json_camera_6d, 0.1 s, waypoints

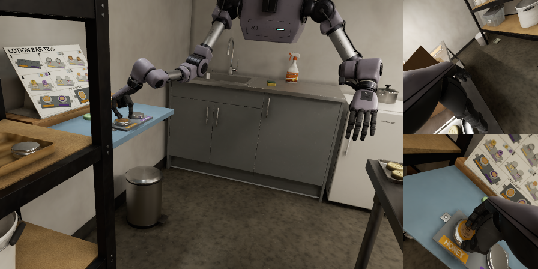R -339 -81 1287, 1 95 32, -98 -5 18, 30, tips 12 15 125, 22 59 124, 5 60 124, -11 40 64, -27 37 58. L 502 -12 1004, -7 94 33, 43 -27 86, 96, tips 15 12 123, 26 -105 124, 5 -106 125, -16 -106 122, -40 -102 103. Base. Camera 424, 7 -94 -33
{"right": {"position": [-0.339, -0.081, 1.287], "rotation": [-0.188, 0.312, -0.931, -0.982, -0.050, 0.182], "gripper": 0.030, "thumb": [0.012, 0.015, 0.125], "index": [0.022, 0.059, 0.124], "middle": [0.005, 0.060, 0.124], "ring": [-0.011, 0.040, 0.064], "little": [-0.027, 0.037, 0.058]}, "left": {"position": [0.502, -0.012, 1.004], "rotation": [-0.900, -0.202, 0.386, 0.430, -0.272, 0.861], "gripper": 0.096, "thumb": [0.015, 0.012, 0.123], "index": [0.026, -0.105, 0.124], "middle": [0.005, -0.106, 0.125], "ring": [-0.016, -0.106, 0.122], "little": [-0.040, -0.102, 0.103]}, "base": [0.000, 0.000, 0.000]}

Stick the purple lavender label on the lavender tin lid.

{"right": {"position": [-0.336, -0.103, 1.283], "rotation": [-0.189, 0.312, -0.931, -0.982, -0.053, 0.182], "gripper": 0.026, "thumb": [0.015, 0.026, 0.125], "index": [0.022, 0.067, 0.126], "middle": [0.005, 0.068, 0.126], "ring": [-0.011, 0.040, 0.066], "little": [-0.027, 0.038, 0.060]}, "left": {"position": [0.502, -0.012, 1.004], "rotation": [-0.900, -0.203, 0.386, 0.430, -0.272, 0.861], "gripper": 0.096, "thumb": [0.015, 0.012, 0.123], "index": [0.026, -0.105, 0.124], "middle": [0.005, -0.106, 0.125], "ring": [-0.016, -0.106, 0.122], "little": [-0.040, -0.102, 0.103]}, "base": [-0.001, 0.000, 0.000]}
